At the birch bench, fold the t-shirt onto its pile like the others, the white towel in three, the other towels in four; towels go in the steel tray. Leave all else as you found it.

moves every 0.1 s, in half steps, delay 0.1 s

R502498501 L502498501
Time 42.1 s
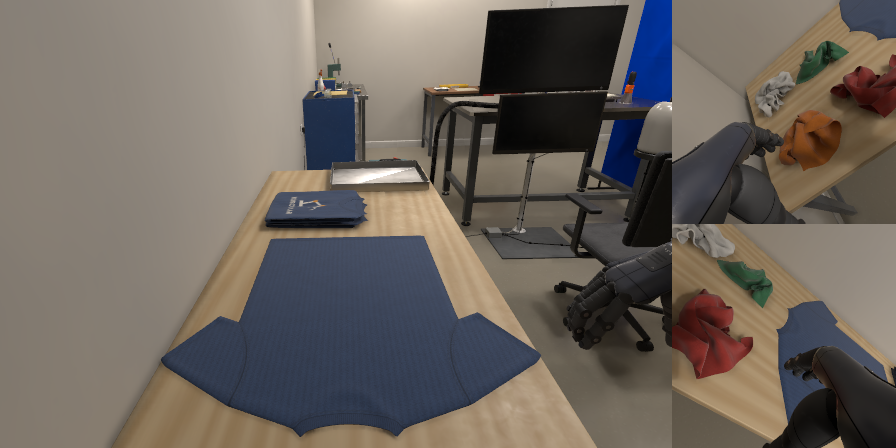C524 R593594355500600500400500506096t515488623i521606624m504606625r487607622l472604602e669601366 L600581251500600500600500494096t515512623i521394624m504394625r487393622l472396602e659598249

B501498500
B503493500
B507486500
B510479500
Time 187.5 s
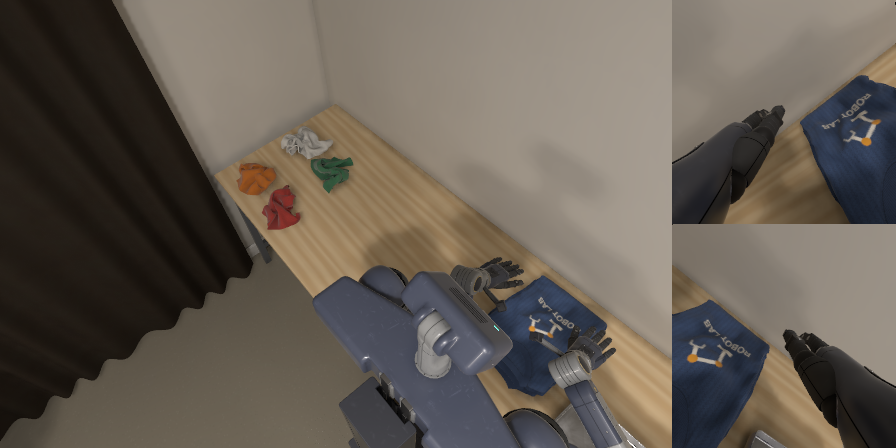C553 R625813358507600505577492564030t555604575i526643596m505654602r482645597l460622585e628776266 L584812412507600505419509442028t555396574i527356597m504350606r483358601l460377585e529807340

Lt523535522i497516516m500509507r501504503l501501502
L498500501t512565540i496525521m500526516r502512511l503504505
Lt476587545i496531520m500539516r504526517l507510511
Lt445583530i497523513m499531510r503528514l510516515
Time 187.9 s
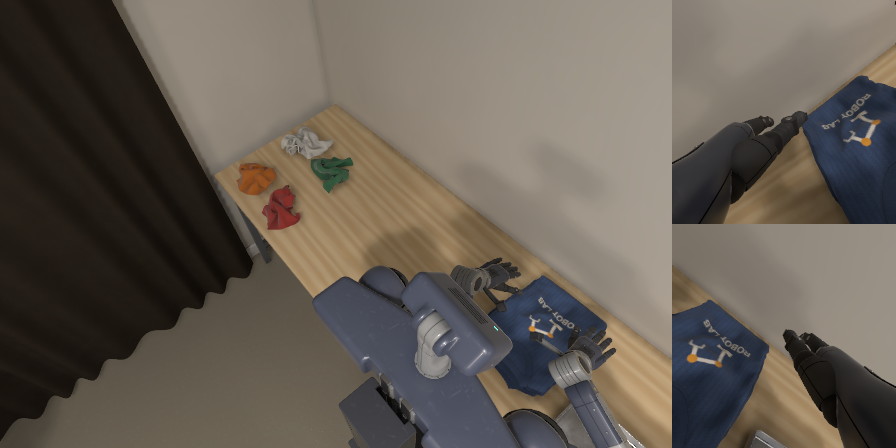C553 R625813358507600505577492564030t555604575i526643596m505654602r482645597l460622585e628776266 L584812412507600505419509443054t576440603i523375615m504367620r485368611l462380589e529807340

Lt447555511i498513506l508513511
Lt470529499m500506501r501509502
Lt491512497r500503500
Lt494505498l501501501
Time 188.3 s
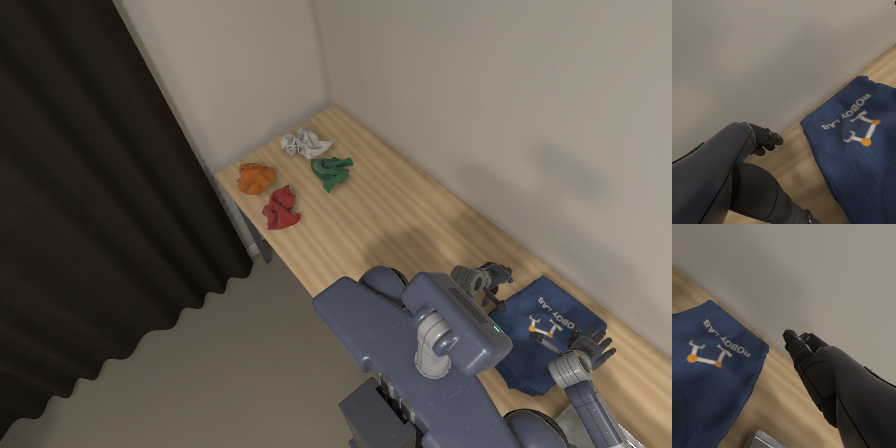C553 R625813358507600505577492564030t555604575i526643596m505654602r482645597l460622585e628776266 L584812412507600505419509443096t521509624i521394624m504392626r487392622l471394601e529807340

Rt502499500i500499501 Ll501501501
Rt516486508i499493509m500495505r500499501
Rt523459526i497482517m500482515r501492509l501498503 Lt498500500
Rt507429542i496474521m499466520r503479518l504493509
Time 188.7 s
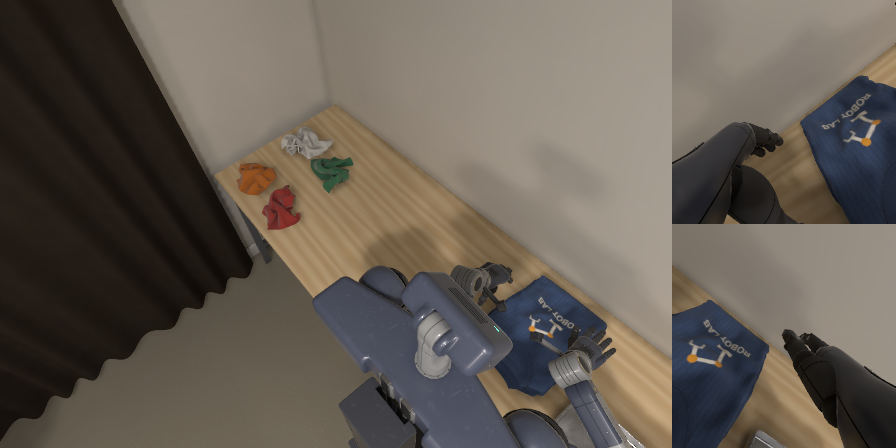C553 R625813358507600505577492564033t564597579i526640601m505651604r482644598l460622585e628776266 L584812412507600505419509443096t516512623i521394624m504393626r487393621l472396602e529807340

Rt466411543i496474517m499469516r504472519l509487514
Rt444422526m500471509r504472515l510485513
Rt450451508i499488506r502482507l507491507
Rt476476498r501491503
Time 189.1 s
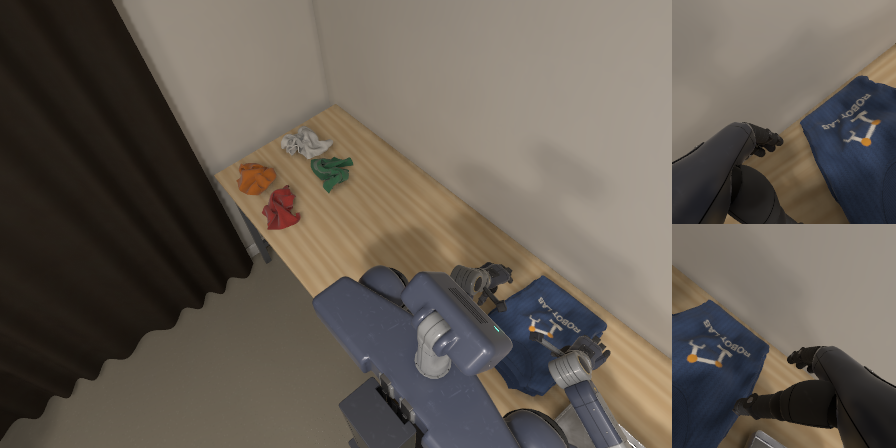C553 R625813358507600505577492564094t534503626i522612621m504612624r487613619l470608599e628776266 L584812412507600505419509443096t515512623i521394624m504393626r487393621l472396602e529807340

Rt492490497l501497502
Rt494496499
Rl501497502
Rl501499501
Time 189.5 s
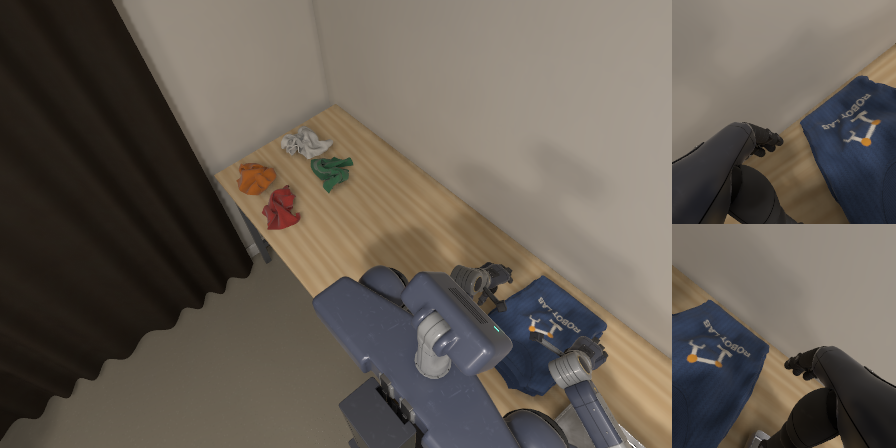C553 R625813358507600505577492564096t517488623i521606624m504607625r487608621l471605602e628776266 L584812412507600505419509443096t515512623i521394624m504393626r487393621l472396602e529807340

Rt499500500
hold
hold
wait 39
B500501500
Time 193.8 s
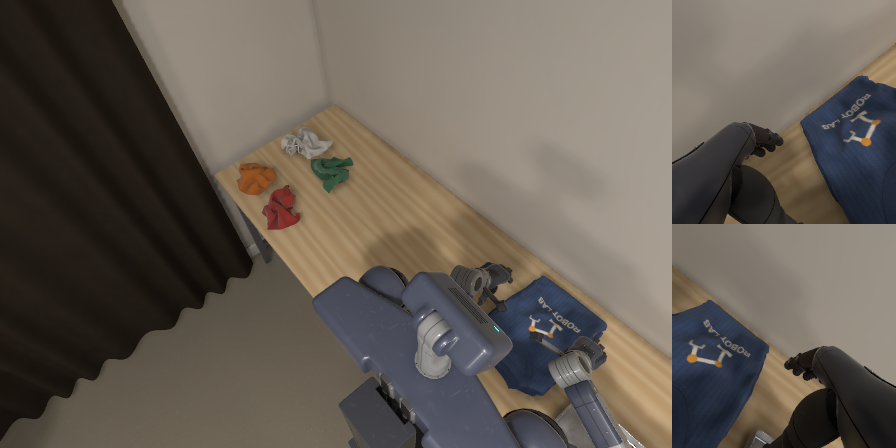C553 R625813358507600505577492564096t515488623i521606624m504607625r487608621l472604602e628776266 L584812412507600505419509443096t515512623i521394624m504393626r487393621l472396602e529807340

B500504500
B499509500
B499514500
B499519500
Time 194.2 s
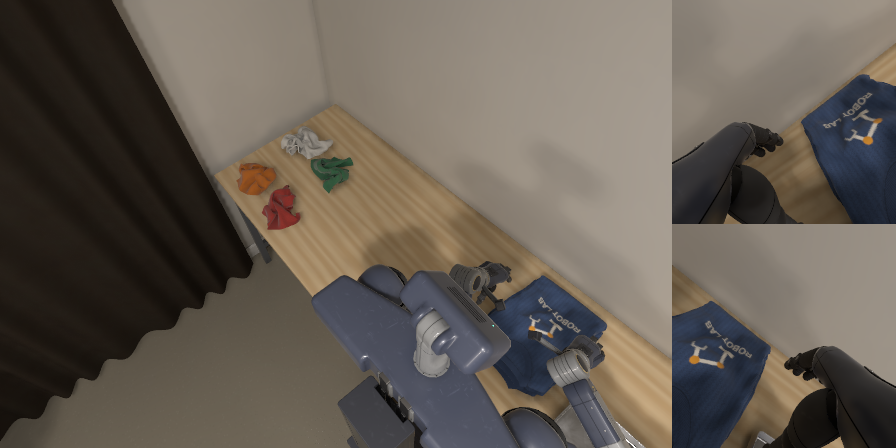C553 R623813361507600505577492564096t515488623i521606624m504607625r487607621l472604602e626776269 L582812414507600505419509443096t515512623i521394624m504393626r487393621l472396602e527807342

B498523500
B498527499
B498532499
B497536499
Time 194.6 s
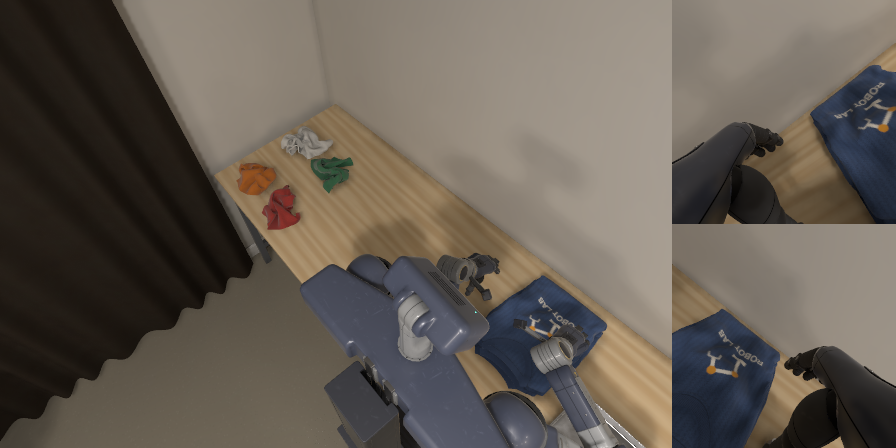C553 R615813370507600505577492564096t515488623i521606624m504607625r487607621l472604602e618776277 L574812423507600505419509443096t515512623i521394624m504393626r487393621l472396602e519807351

B496540500
B497544500
B497548500
B496551499
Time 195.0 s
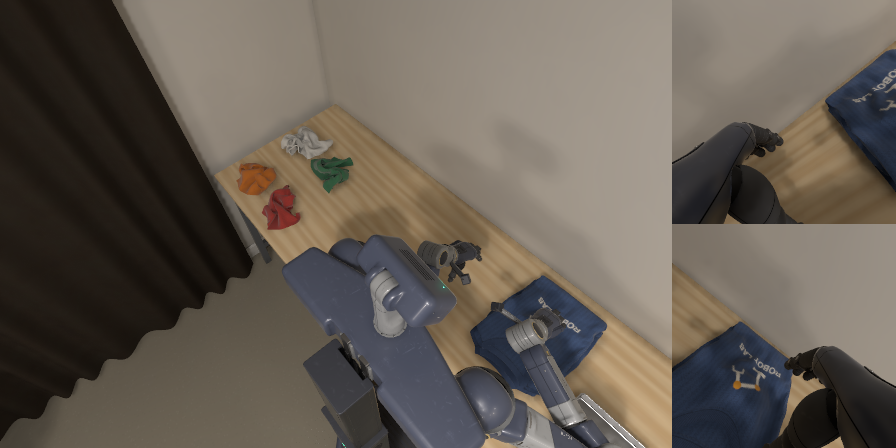C553 R602813384507600505577492564096t515488623i521606624m504607625r487607621l472604602e605776291 L561812437507600505418509443096t515512623i521394624m504393626r487393621l472396602e507807365

B495554499
B495558499
B495561499
B495563499
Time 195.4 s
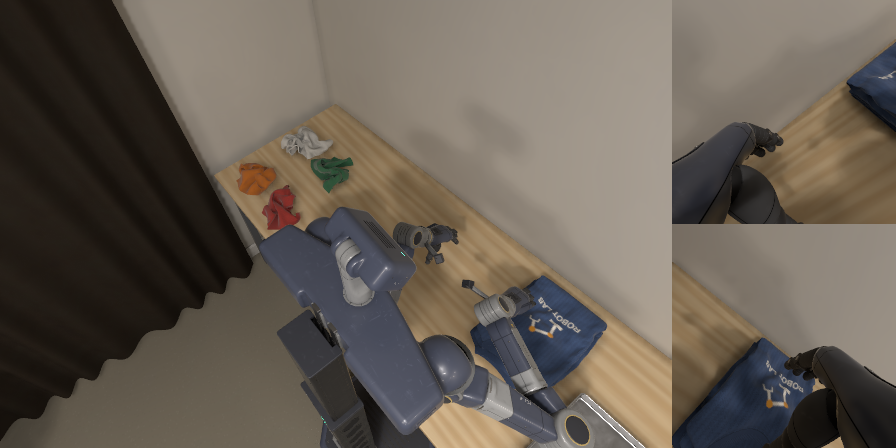C553 R585813402507600505577492563096t515488623i521606624m504607625r487607621l472604602e588776310 L544812456507600505418509443096t515512623i521394624m504393626r487393621l472396602e490807384

B495565500
B495567500
B495569499
B495571499
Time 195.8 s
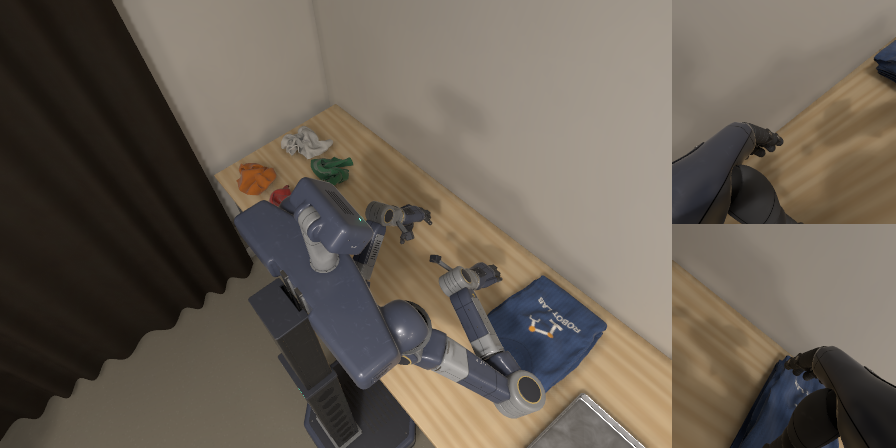C553 R566813424507600505577492563096t515488623i521606624m504607625r487607621l472604602e568776331 L525812478507600505418509443096t515512623i521394624m504393626r487393621l472396602e470807406

B495573499
B494574499
B494574499
B494574499
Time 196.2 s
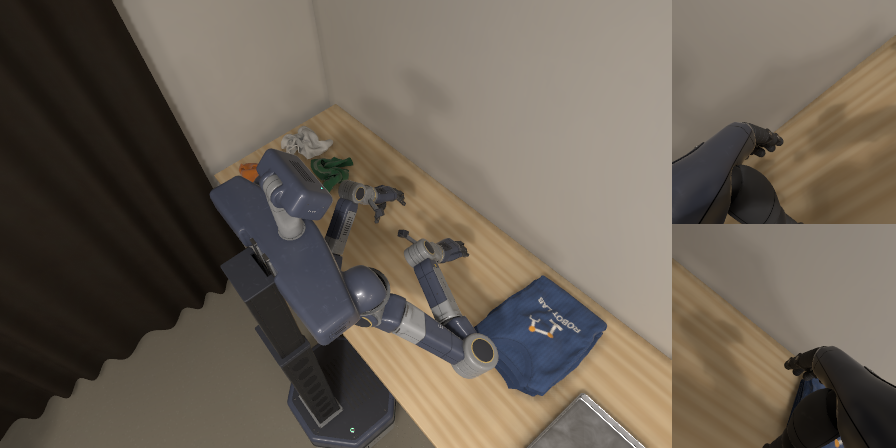C553 R544813448507600505577492563096t515488623i521606624m504607625r487607621l472604602e546776355 L503812502507600505418509443096t515512623i521394624m504393626r487393621l472396602e449807430

B495574499
B494574499
B494573499
B494572499
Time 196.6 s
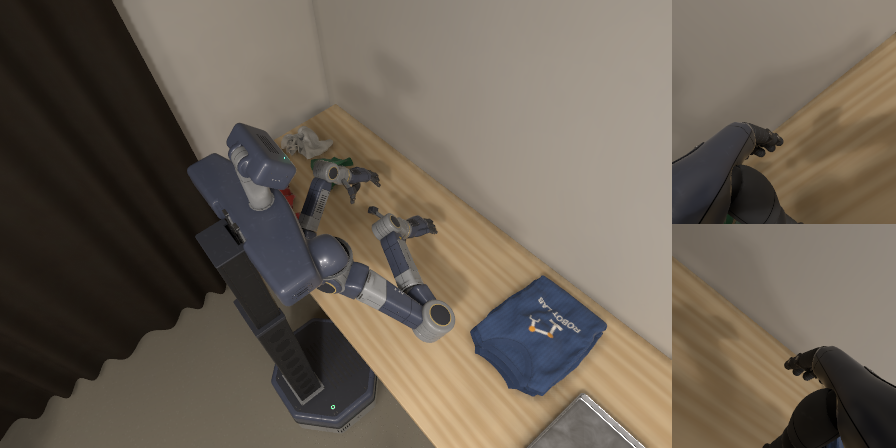C553 R523813472507600505577492563096t515488623i521606624m504607625r487607621l472604602e525776379 L482813526507600505418509444096t515512623i521394624m504393626r487393621l472396602e427807455

B495571499
L497500499 B495570499
B495569499
B495567499
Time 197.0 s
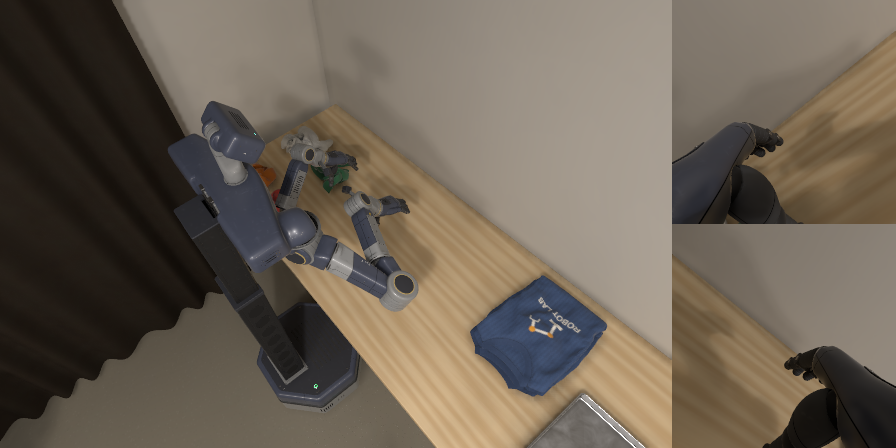C553 R502813495507600505578492562096t515488623i521606624m504607625r487607621l472604602e504776403 L462813550507600505418509444096t515512623i521394624m504393626r487393621l472396602e407807478

B495564499
B495561500
B495559500
B496556499
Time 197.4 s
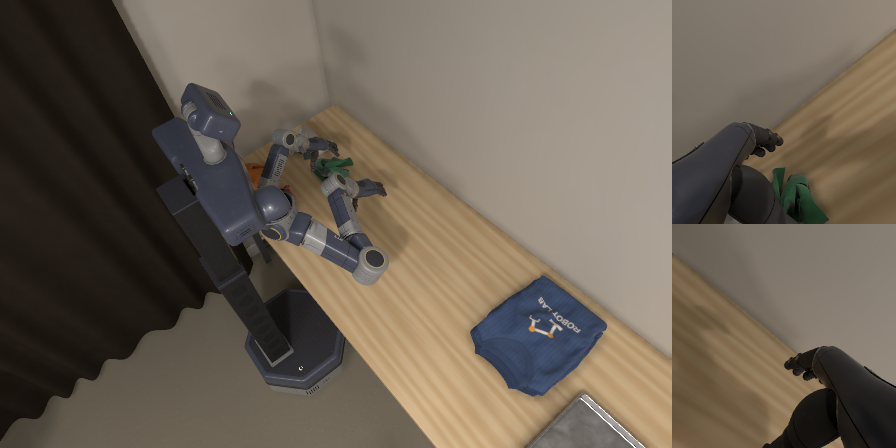C553 R484813516507600505578492562096t515488623i521606624m504607625r487607621l472604602e486776423 L444813570508600505418509444096t515512623i521394624m504393626r487393621l472396602e389807499

B496552499
B496549499
B496545499
B497541500
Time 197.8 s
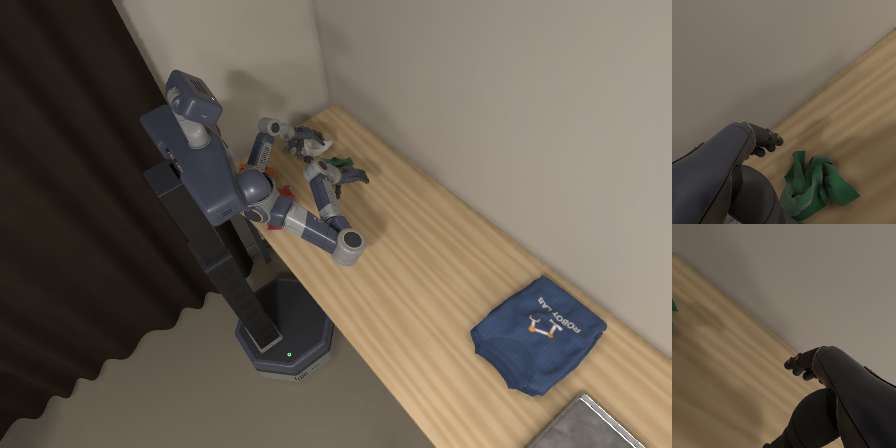C553 R470813532507600505578492562096t515488623i521606624m504607625r487607621l472604602e471776439 L430813587508600505417509444096t515512623i521394624m504393626r487393621l472396602e374807515

B497538500
B498534499
B498529499
B498524500
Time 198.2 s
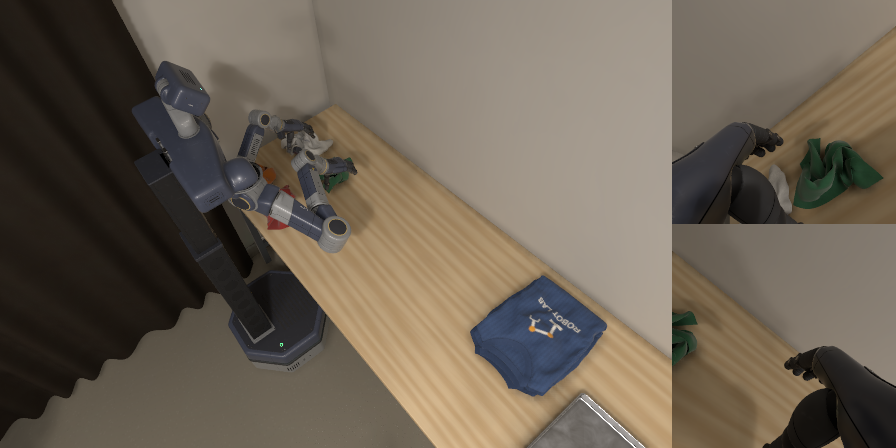C553 R460813544507600505578492562096t515488623i521606624m504607625r487607621l472604602e462776451 L420813598508600505417509444096t515512623i521394624m504393626r487393621l472396602e365807527

B498520500
B499515500
B499511500
B499506500
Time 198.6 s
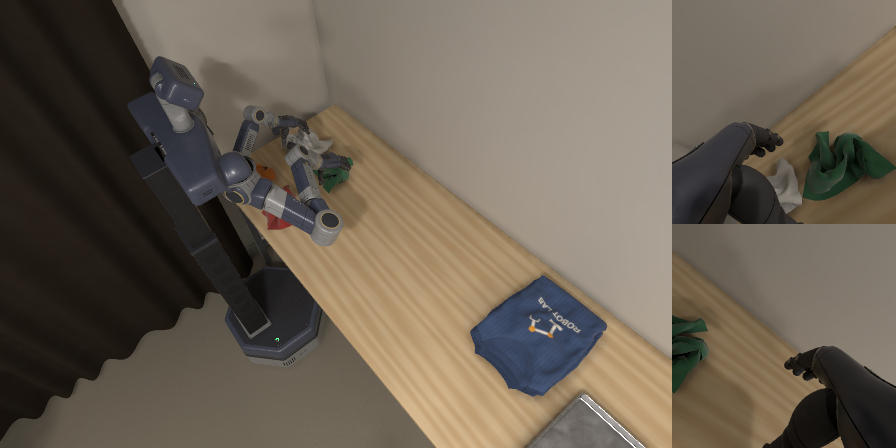C553 R455813549507600505578492562096t515488623i521606624m504607625r487607621l472604602e457776456 L415813603508600505417509444096t515512623i521394624m504393626r487393621l472396602e360807532

hold
hold
hold
hold
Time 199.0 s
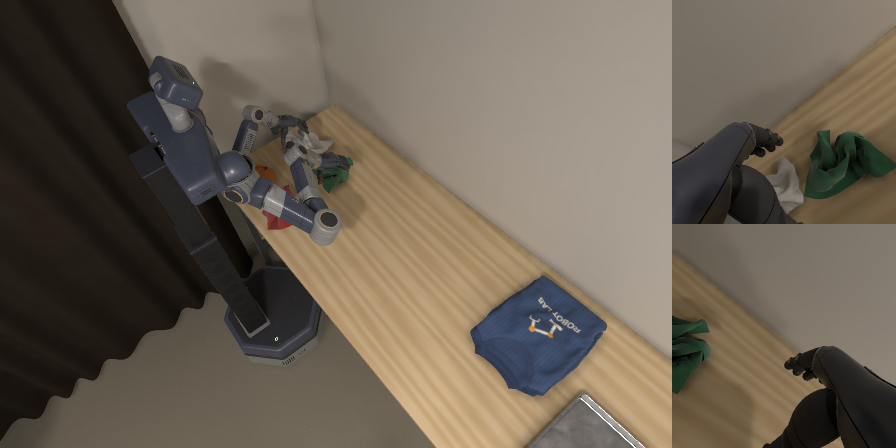C553 R455813549507600505578492562096t515488623i521606624m504607625r487607621l472604602e456776456 L415813603507600505417509444096t515512623i521394624m504393626r487393621l472396602e359807532

Lm500507500r500501501
Li497501500m500531495r500522501l501508504
Li495501500m501555475r501554486l504537506
Li495500500m502552458r502561460l507561486
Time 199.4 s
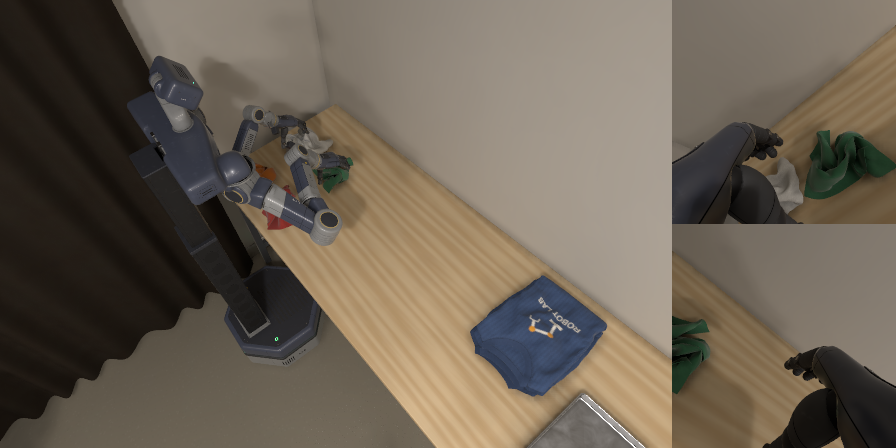C553 R455813549507600505578492562096t515488623i521606624m504607625r487607621l472604602e456776456 L415813603507600505417509444087t515512623i518394624m505425620r487419622l473408608e359807532

Lm500531456r502541447l506554461
Lm500509475r501515462l503527455
Lm501503492r501502485l500505470
Lm501501496l500500491
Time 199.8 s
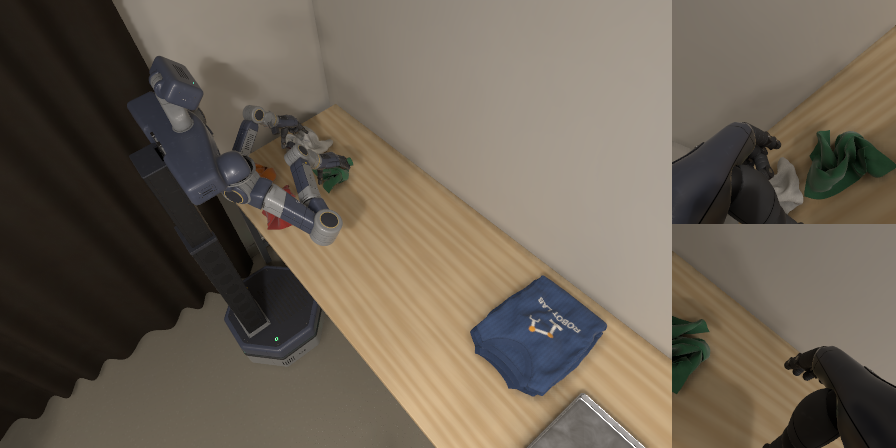C553 R455813549507600505578492562096t515488623i521606624m504607625r487607621l472604602e456776456 L415813603507600505417509444071t515512623i515396624m505456578r489460570l478461564e359807532

Lr501500498l501500498
Lr500500496l501500497
L491504512500502500500t500487501i500507501
L476514536498508501500t500483501i500512501l500500498
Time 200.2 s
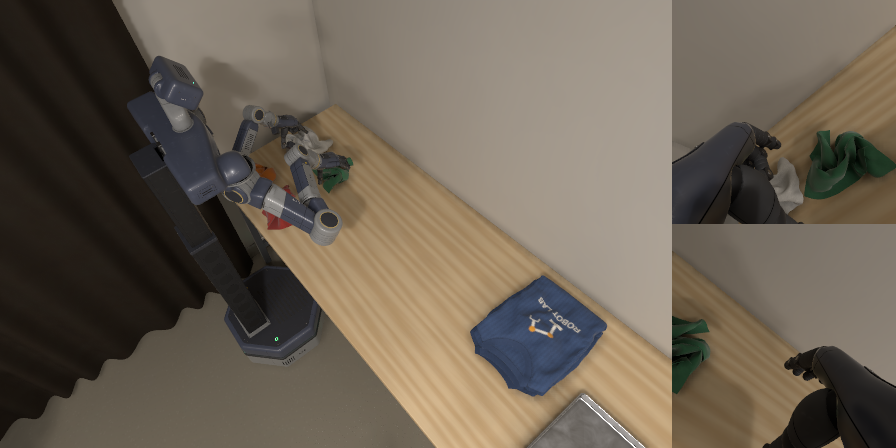C553 R455813549507600505578492562096t515488623i521606624m504607625r487607621l472604602e456776456 L415813604507600505417509445067t515510623i515398625m506457575r490460567l479461560e360807533

L464524554499512503500t500484501i500512500
L460526561499512503500t500487500
L460526561497512504500t500486500i500508499
L459526559497512504500t500487500i500513500e525506550
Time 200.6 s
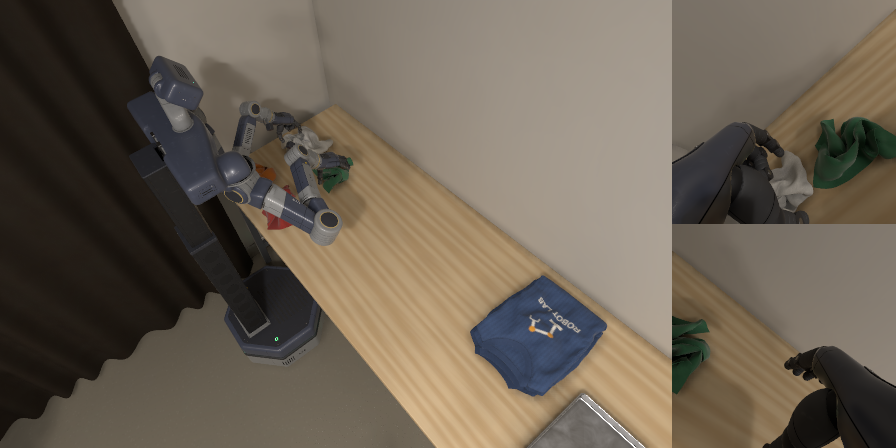C553 R455813549507600505578492562096t515488623i521606624m504607625r487607621l472604602e456776456 L407819617505600503412506453041t515490624i515411625m506457575r490460567l479461560e364810544

L461526558499512503500t500496500i500513500e523504551
L461526558499512503500t500498500i500505500e521504555
L461526558499512503500t500499500i500505500e520502557
L462526560499510503500
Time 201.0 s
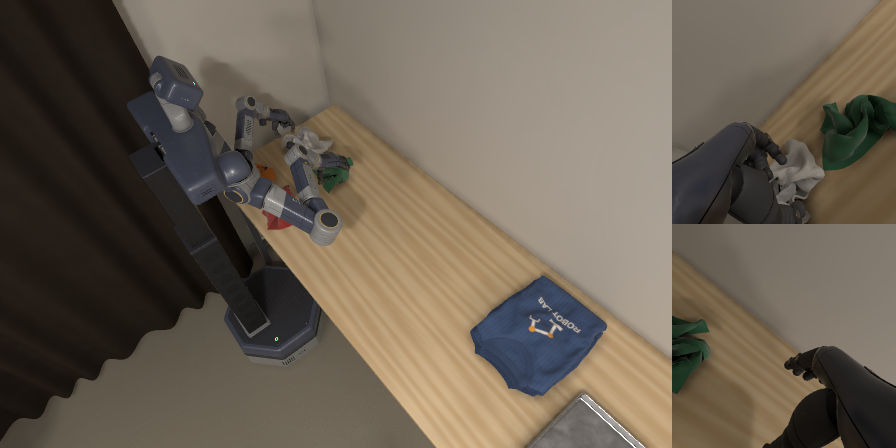C553 R455813549507600505578492562096t515488623i521606624m504607625r487607621l472604602e456776456 L399824629503600501408503461029t515483624i515423625m506457575r490460567l479461560e368811555

L462526560499510503500t500501500i500501500
L461526558499512503500t500495500i500504500m500500499r500499499l500500499
L464530554499514503500t500498500i499500500l501500500
L470536546499514503500t500497500i500503500r500500499
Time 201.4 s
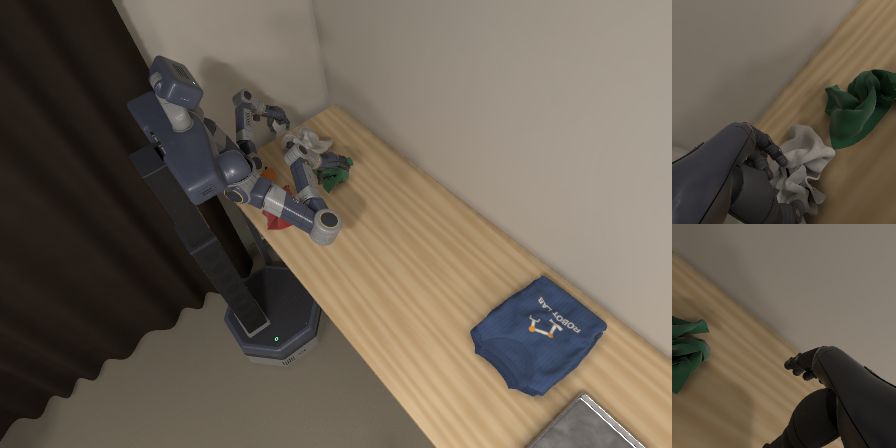C553 R455813549507600505578492562096t515488623i521606624m504607625r487607621l472604602e456776456 L391831642500600500405501470024t515480624i515427625m506457574r490460566l479461559e370811569

L479546532500514500500t500501500i500499500r500500501e499500532
L486558519500516500500
L491566509500518500500
L493570504500520500500
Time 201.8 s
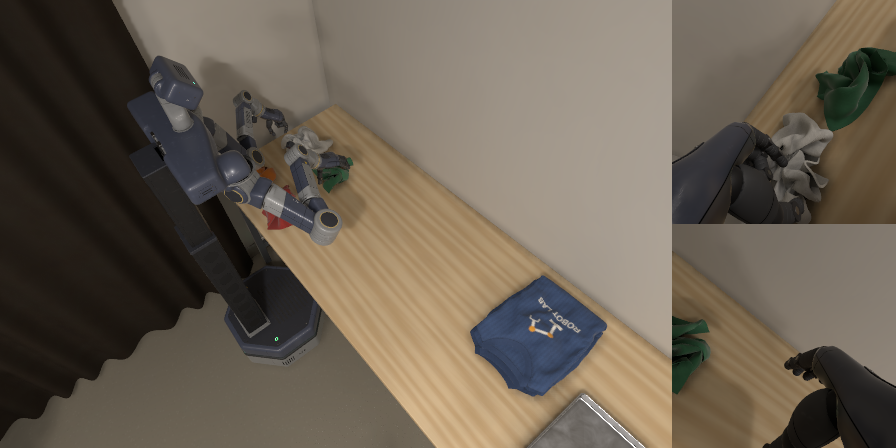C553 R455813549507600505578492562096t515488623i521606624m504607625r487607621l472604602e456776456 L388843647500600499402500482025t515481624i515426625m506457574r490460567l479461560e368812574

L496558500502516499500
L497528499r500500499
hold
L499498498500500500500
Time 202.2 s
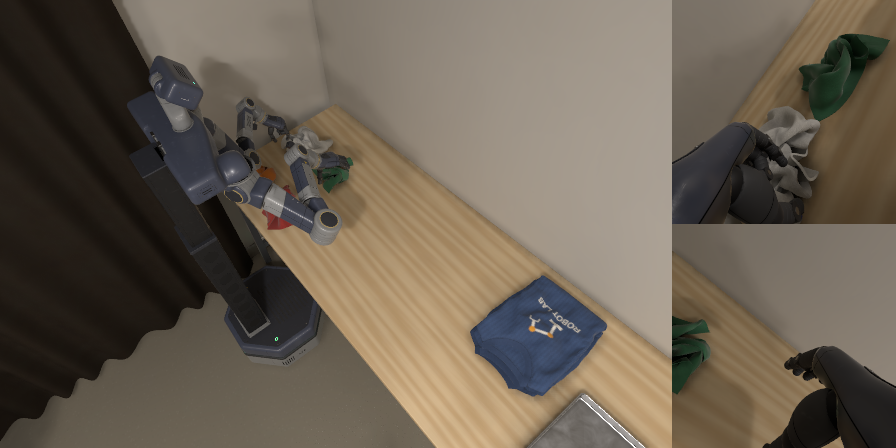C553 R455813549507600505578492562096t515488623i521606624m504607625r487607621l472604602e456776456 L387851648500600500401500489025t515481624i515426625m506457574r490460566l479461560e365813574

hold
L503508496500498500500t500498500i500502500
L512524493500492500500t501493499i501506499m500500499r500500499l500500499e498502480
L520536491500486500500t500498500i500501500m500500501r500501500l499500500e496504472
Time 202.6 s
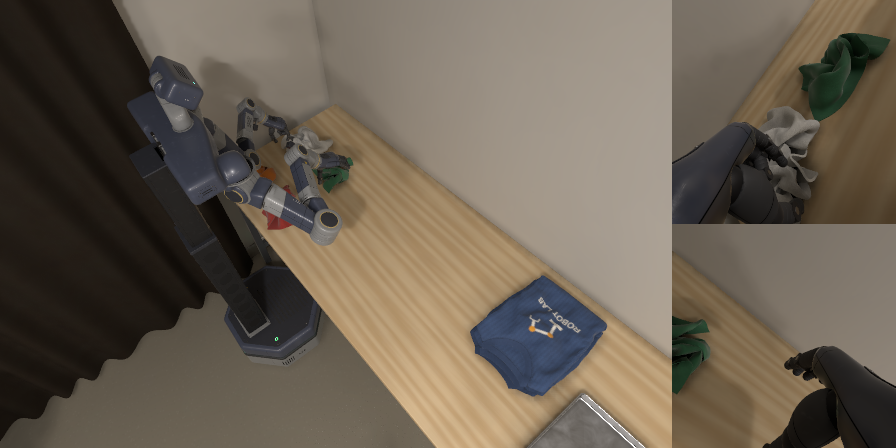C553 R455813549507600505578492562096t515488623i521606624m504607625r487607621l472604602e456776456 L389853647500600500401500486022t515479624i515428625m506457574r490460566l479461560e365814573

L522540490500484500500t500495499i500505499m500500499r500500499l500500499e491506471
L520540491502486499500t499502501i499498501m500500501r500500501l500500501e488506474
L515538494502490499500
L507536496500494500500t500502501
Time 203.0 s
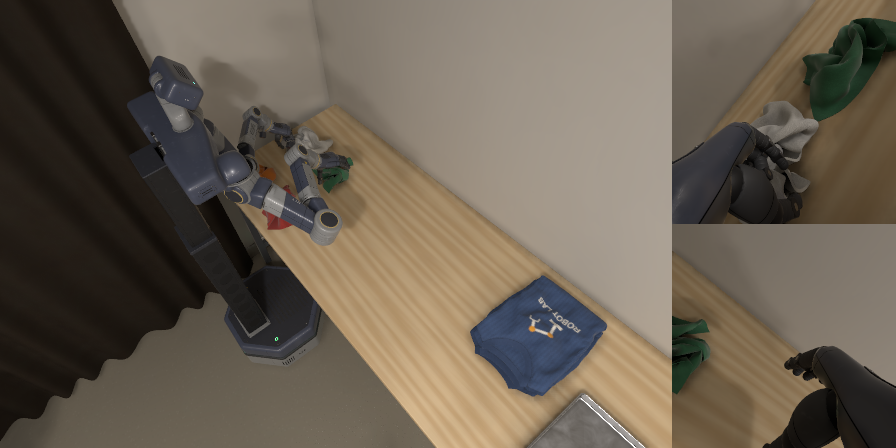C553 R455813549507600505578492562096t515488623i521606624m504607625r487607621l472604602e456776456 L393862645500600500403500477021t515478625i515428626m506457574r490460566l479461560e363815567

L500534500
L497532504
L496528505
L495524503
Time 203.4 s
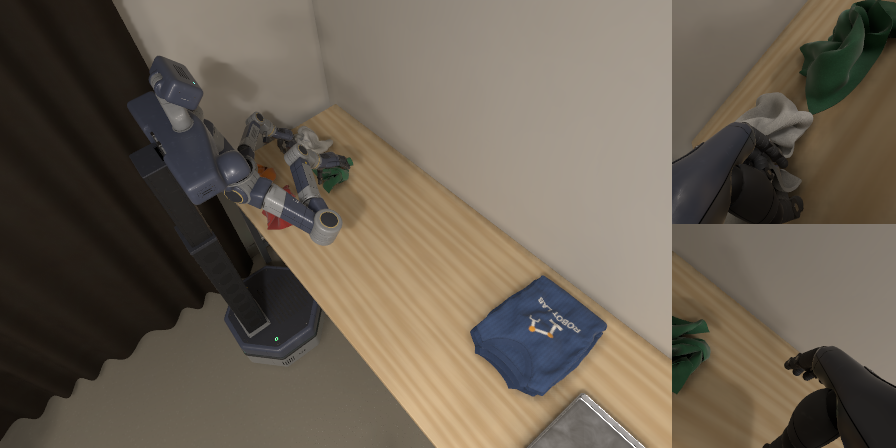C553 R455813549507600505578492562096t515488623i521606624m504607625r487607621l472604602e456776456 L393870646500600499403500476021t515478625i515427626m506457574r490460566l479461560e362816567

L495522503
L495516503
hold
hold
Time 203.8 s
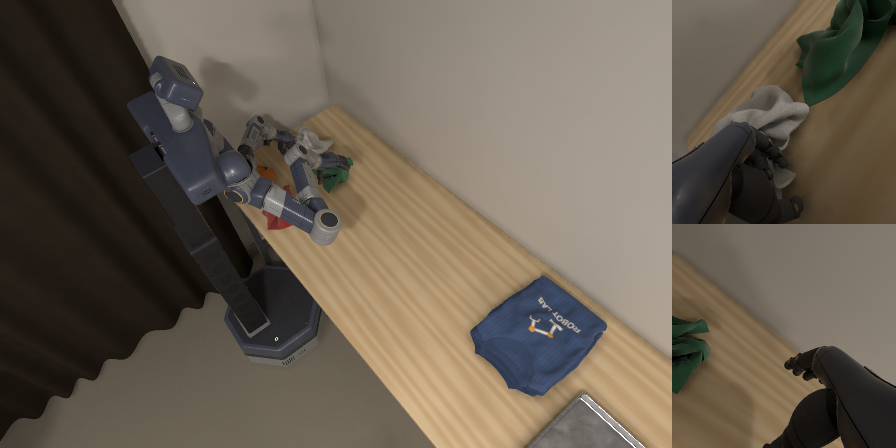C553 R455813549507600505578492562096t515488623i521606624m504607625r487607621l472604602e456776456 L393873646500600500403500476021t515478625i515427626m506457574r490460566l479461560e361816568

hold
Lt500493500i500507500
hold
Lt500493500i500507500
Lt500494500i500507500
Lt500495500i501507500
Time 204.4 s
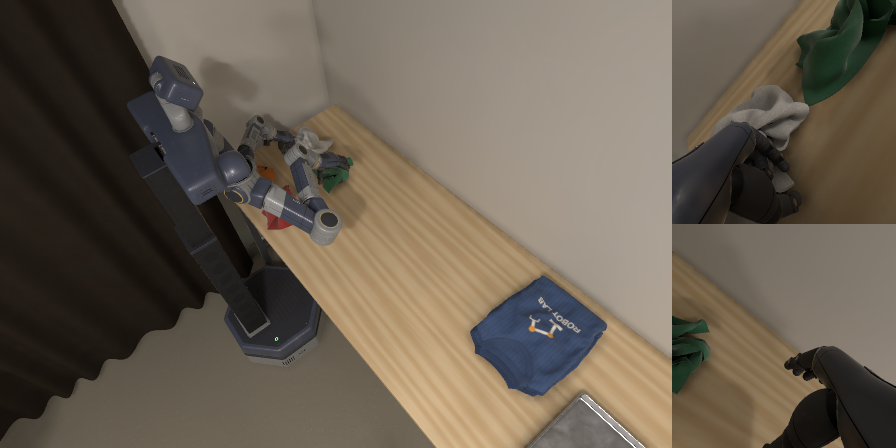C553 R455813549507600505578492562096t515488623i521606624m504607625r487607621l472604602e456776456 L393873646500600500403500476011t515471625i515434626m507457574r490460566l479461560e361816568

Lt500495500i501508500
Lt500494499i501508499
Lt500494500i501507500
Lt500495500i501506500
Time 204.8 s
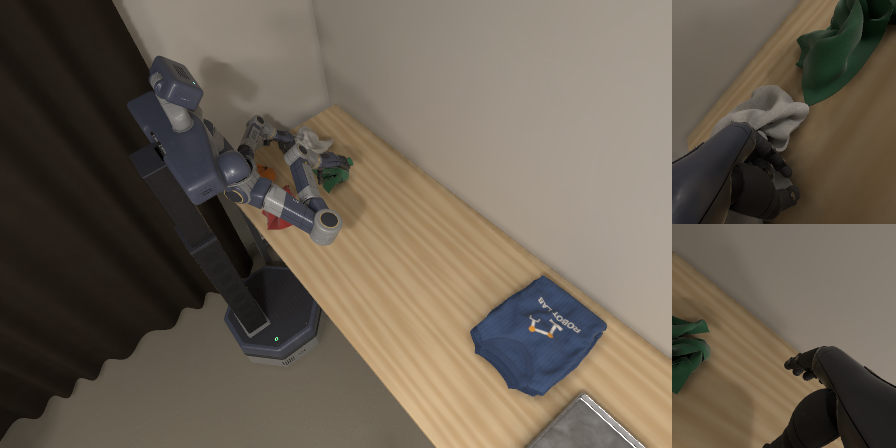C553 R455813549507600505578492562096t515488623i521606624m504607625r487607621l472604602e456776456 L393873646500600500403500476000t515465624i516444626m506457574r490460566l479461560e361816568

Lt500496500i501506499
L499500498t500494500i501507498
L499502498t500494500
L497504499t500493500
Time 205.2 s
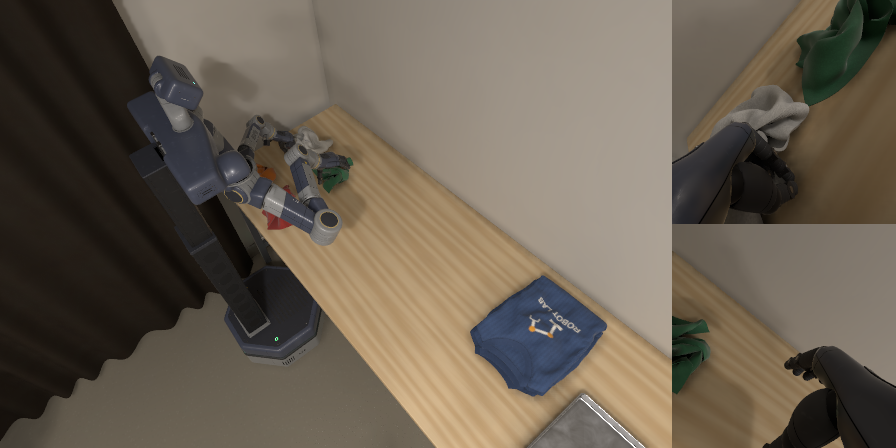C553 R455813549507600505578492562096t515488623i521606624m504607625r487607621l472604602e456776456 L393873646500600500403500476000t515461625i517449626m506457574r490460566l479461560e361816568

Lt500492499
L499502498t501493497i501506498m500500499r500500499l500500499
Lt501487496i502512496m500500497r500500497l501500497
Lt501485494i502515494
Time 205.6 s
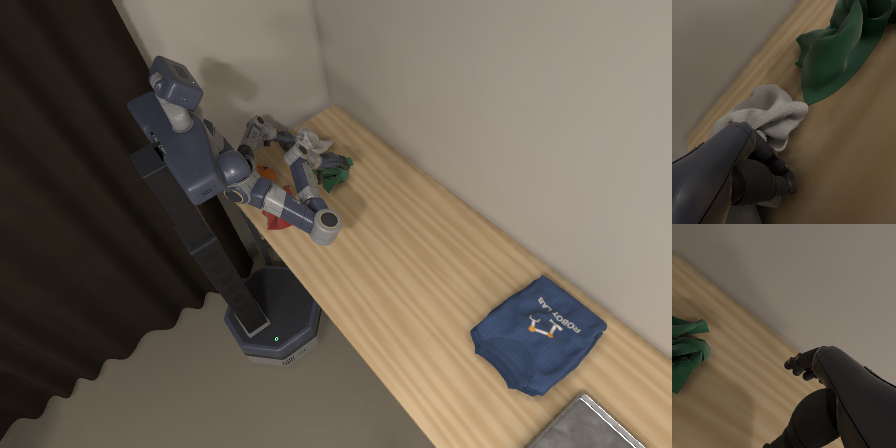C553 R455813549507600505578492562096t515488623i521606624m504607625r487607621l472604602e456776456 L393874646500600500403500476000t515458626i517448626m506457574r490460566l478461560e361816568

L498502501m500500497r500500497l501499497
Lm500500497r500500497l501500497
Lm500500497r500500497
Lm500500497r500500497l500500498
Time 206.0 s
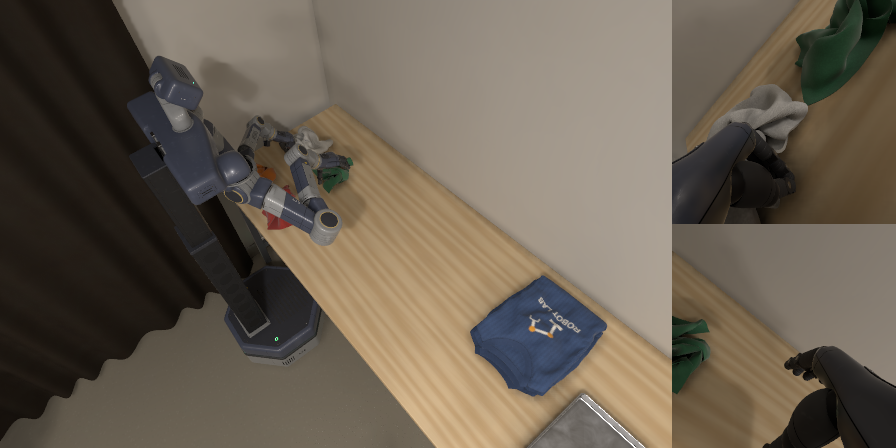C553 R455813549507600505578492562096t515488623i521606624m504607625r487607621l472604602e456776456 L393874646500600500403500476000t514458625i517449625m506457570r490460562l479461556e361816568

Lm500500497r500500497l500500498
Lm500500497l500500498
Lm500500497r500499497l500499498
Lm500500497
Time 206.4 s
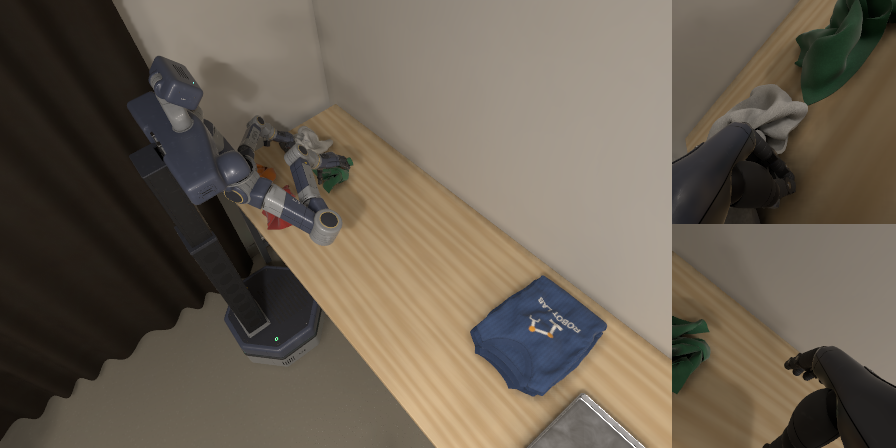C553 R455813549507600505578492562096t515488623i521606624m504607625r487607621l472604602e456776456 L393874646500600500403500476000t514458625i517449625m507456566r490460558l479461553e361816568

Lm500499498l500499499
Lm500499498r499499499l500499499
Lm500499499
Lr500499499l500499499
Lr500498499
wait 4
L497502499
hold
hold
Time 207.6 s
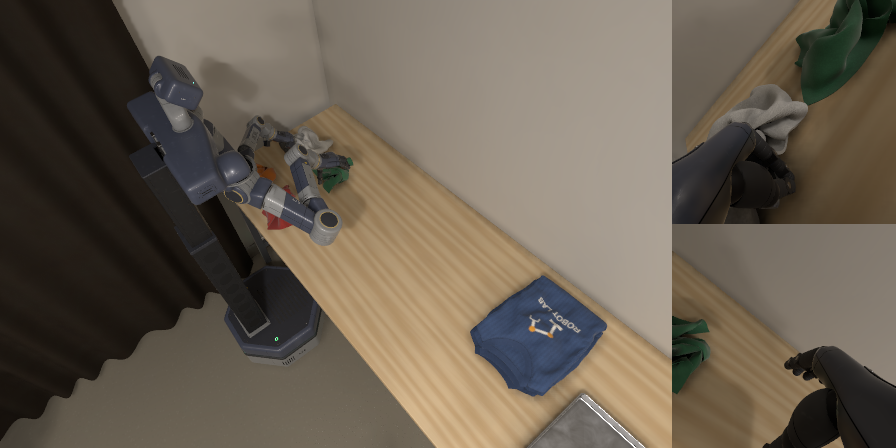C553 R455813549507600505578492562096t515488623i521606624m504607625r487607621l472604602e456776456 L393874646500600500403500476000t513458625i517449625m506455563r490457556l478458551e361816568

Lt503486496
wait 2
L499496498t503488496i502511496
L500492496t502500499i500500499m500501504r500500503l500500502
L499488494t503510499i499485500m500502508r500504505l501502507
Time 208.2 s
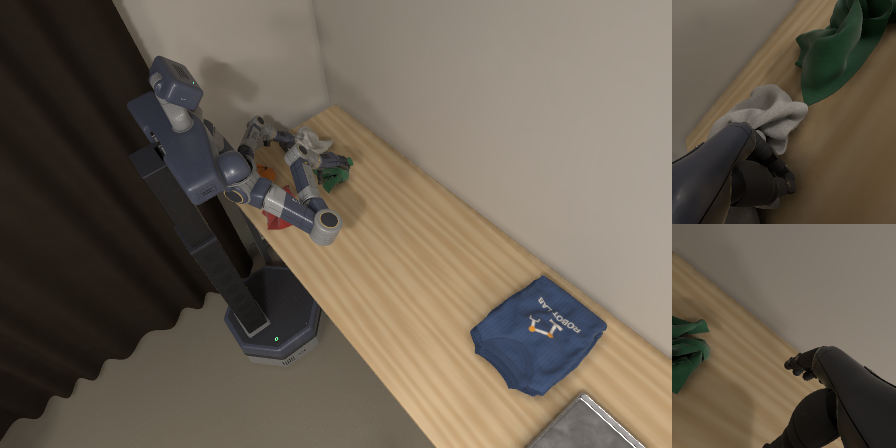C553 R455813549507600505578492562096t515488623i521606624m504607625r487607621l472604602e456776456 L393873646500600500403500476000t513458625i517448626m507455563r490457556l478458551e361816568

L499486494t501520499i498480500m500501507r500503509l501502505
L501486493l500501503
L501486493i499490500m500500502l500500502
L499482494t500505500m500500502
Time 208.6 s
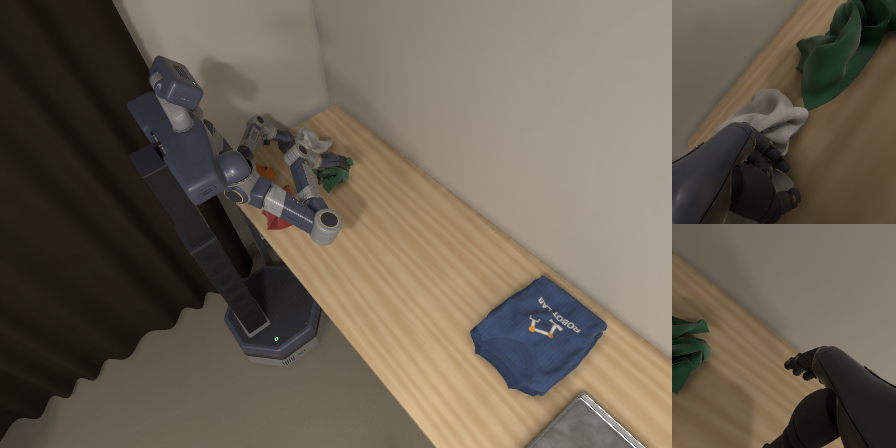C553 R455813549507600505578492562096t515488623i521606624m504607625r487607621l472604602e456776456 L394871645500600500403500476018t515476624i515430626m507457571r490460565l478460556e360816566

L499480494m500500502r500500501
L497474495m500500502l500500502
L498470496m500500502
L498470496
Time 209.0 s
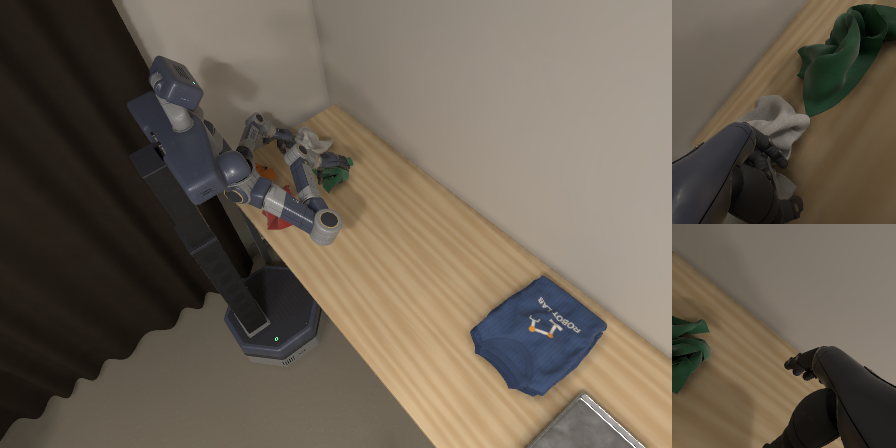C553 R455813549507600505578492562096t515488623i521606624m504607625r487607621l472604602e456776456 L394866644500600500403500476021t515479624i515428626m507457573r490460566l478460559e360816565

L498472496l501501501
L498482496500500500500
hold
hold
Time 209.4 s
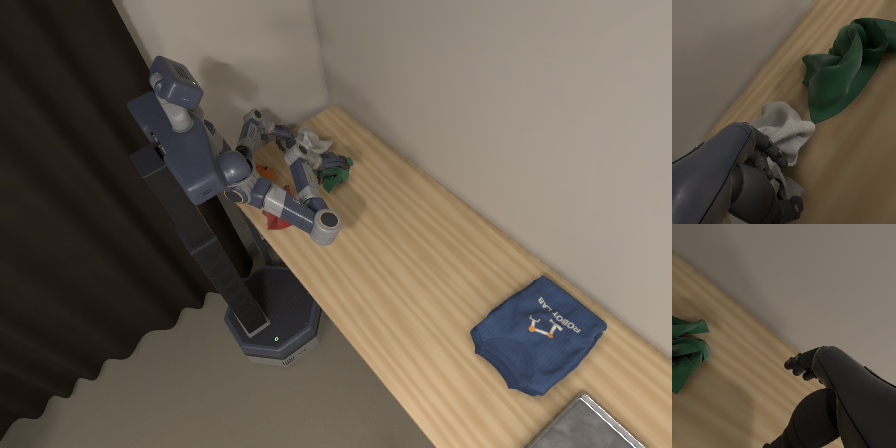C553 R455813549507600505578492562096t515488623i521606624m504607625r487607621l472604602e456776456 L394861643500600500403500475021t515479624i515428626m507457574r490460566l479461560e360816565

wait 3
L497500499
hold
hold
L496496497504486495500t500494500i500506500e493502479
L497492495507474492500
L498488492508470489500i500506500
